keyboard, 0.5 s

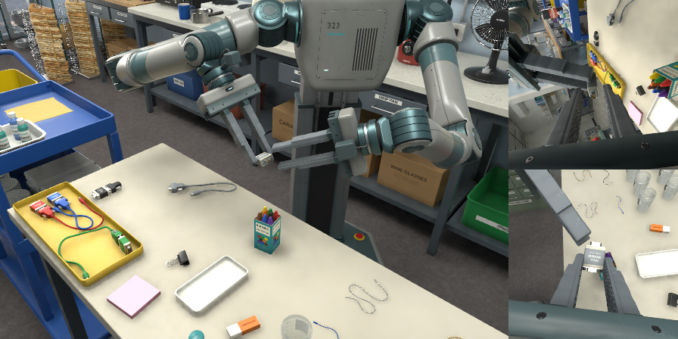R 10 463 780, 47 75 -47, -82 17 -55, 30. L 57 453 755, -91 35 21, 32 93 -17, 32. Camera 680, 0 54 84, 100 0 0

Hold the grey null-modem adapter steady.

R> x29 L> a24 f9 w4
